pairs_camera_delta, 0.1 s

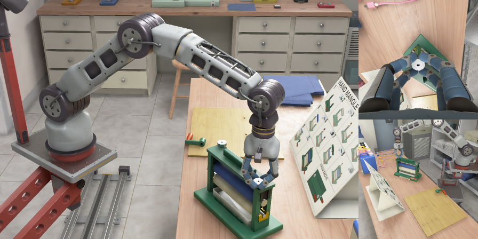R 217 167 1260, 1 88 48, -96 -12 23, 2, tips 19 -9 146, 18 9 146, -18 9 146, -18 -9 146. Base. Camera 947, -1 -88 -47

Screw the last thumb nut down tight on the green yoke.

position x=+0 y=+0 z=+0 rotation rx=+0.0 ry=-0.1 rz=+0.0 grip=+9 thumb thumb_x=+0 thumb_y=-6 thumb_z=+0 index index_x=+0 index_y=+6 index_z=+0 middle middle_x=+0 middle_y=+6 middle_z=+0 ring ring_x=+0 ring_y=-6 ring_z=+0 | base forward=+0 left=+0 turn_left=+0.0
